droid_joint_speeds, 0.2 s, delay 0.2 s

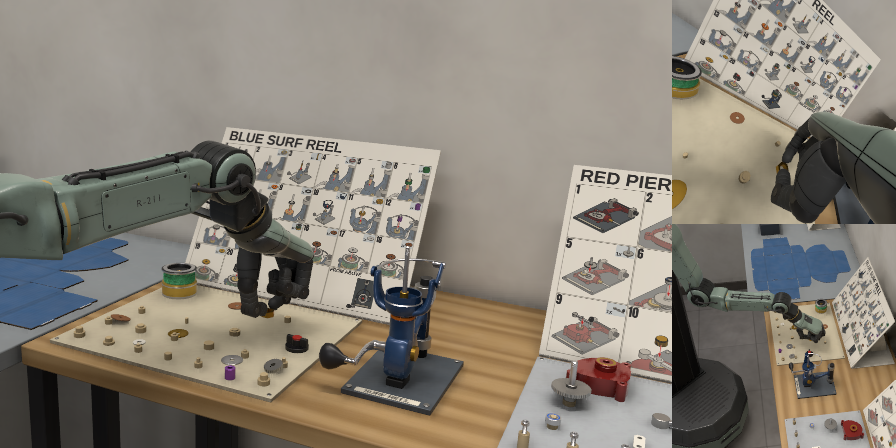R joints -32 13 83 4 -59 -7, 564 337 36, 0 0 -100, 79 61 0, 4, tips 22 39 129, 24 71 130, 8 53 78, -13 51 69. Torso joints 730. Base. Camera 360 -660 440, 28 93 -25, 96 -28 5

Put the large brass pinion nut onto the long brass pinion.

[0.18, 0.04, 0.22, 0.24, -0.29, -0.39, 1.00, 0.000, 0.000, 0.000, 0.000, 0.000, 0.000, 0.000, 0.000, 0.000, 0.000, 0.000, 0.000, 0.000, 0.000, 0.000, 0.00]
